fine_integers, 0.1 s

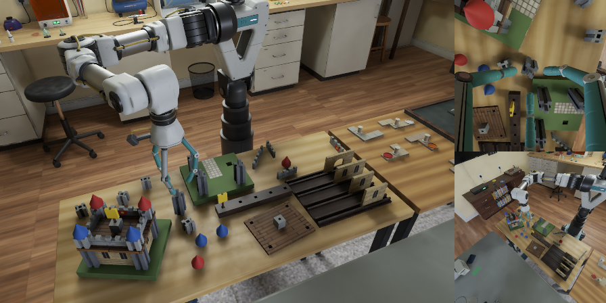R 450 -480 124, 0 0 -100, -79 61 0, 52, tips 0 -33 199, 28 16 200, -28 16 199. Base. Camera 1082 -665 720, -69 38 -61, 51 86 -4
45023,-47952,12380,-13817,28175,47,5190,0,-3256,19933,2783,1621,19962,-2804,1600,19939,0,0,0

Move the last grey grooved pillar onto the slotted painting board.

44977,-47881,11430,-13716,28286,-29,4891,0,-3003,19885,2383,1371,19862,-2404,1400,19839,-8,-1,1
